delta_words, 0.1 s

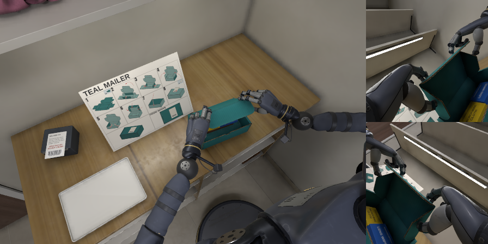R 251 701 501, -68 54 50, -54 -83 16, 55, tips 16 12 125, 24 82 125, 6 82 125, -10 40 66, -22 39 60. L 75 699 425, 12 54 83, -27 82 -50, 55, tips 16 -12 124, 24 -82 125, 6 -82 125, -10 -40 66, -21 -39 59. Base. Camera 870, -1 86 50, 100 1 0

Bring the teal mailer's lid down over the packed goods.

R right 7 down 15 near 16 tipleft 1 close 1t502500499i500500500r500500500l500500499 L right 8 down 16 near 16 tipaway 1 tipleft 1 close 1t502499500i501500500m500500500r500500499l500500500 B500500500
